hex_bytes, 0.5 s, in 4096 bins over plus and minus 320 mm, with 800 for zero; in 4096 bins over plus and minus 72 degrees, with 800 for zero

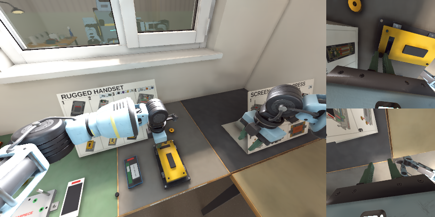R 329 401 256, 0 100 1, 30 1 -95, 40. L -23 487 304, 1 100 1, 30 0 -95, 13. Base. Head -3 41. Camera 537, 0 66 75, 100 0 0

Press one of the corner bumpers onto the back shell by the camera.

800800800800800800A358018007EE800800800FFF800800800800800
